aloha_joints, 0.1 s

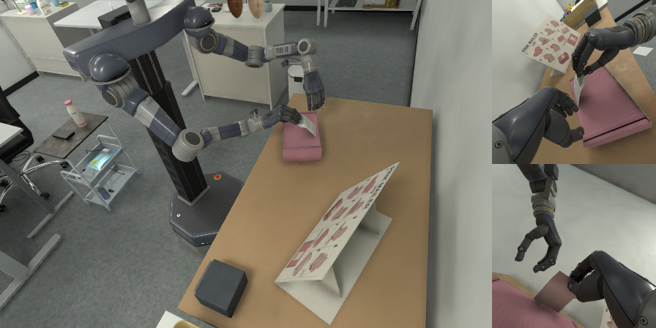R joints -13 52 -101 61 116 65 -52, 516 241 933, 78 50 -37, 30 22 93, 0, tips 16 43 123, 20 52 125, 5 53 125, -12 46 120, -28 50 109. L joints 69 56 -62 80 78 -81 -53, 509 356 922, 5 1 -100, -64 77 -2, 31, tips 15 -24 124, 21 -70 125, 4 -70 125, -12 -71 121, -28 -72 109. Torso joints 588. Base. Camera 1017 -582 1694, -50 48 -72, 78 61 -13
[1.199, 0.973, -1.076, 1.388, 1.369, -1.421, -0.930, 0.32, 0.015, -0.024, 0.124, 0.021, -0.070, 0.125, 0.004, -0.070, 0.125, -0.012, -0.071, 0.121, -0.028, -0.072, 0.109, -0.222, 0.909, -1.768, 1.061, 2.016, 1.130, -0.908, 0.00, 0.016, 0.043, 0.123, 0.020, 0.052, 0.125, 0.005, 0.053, 0.125, -0.012, 0.046, 0.120, -0.028, 0.050, 0.109, 0.588, 0.000, 0.000, 0.000]

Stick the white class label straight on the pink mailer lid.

[1.095, 0.973, -1.089, 1.372, 1.328, -1.358, -0.852, 0.33, 0.015, -0.023, 0.124, 0.021, -0.070, 0.125, 0.004, -0.069, 0.125, -0.013, -0.071, 0.122, -0.028, -0.072, 0.109, -0.255, 0.873, -1.784, 0.987, 1.944, 1.192, -0.836, 0.00, 0.016, 0.066, 0.112, 0.020, 0.033, 0.115, 0.005, 0.044, 0.120, -0.012, 0.046, 0.120, -0.028, 0.050, 0.109, 0.589, 0.000, 0.000, 0.000]
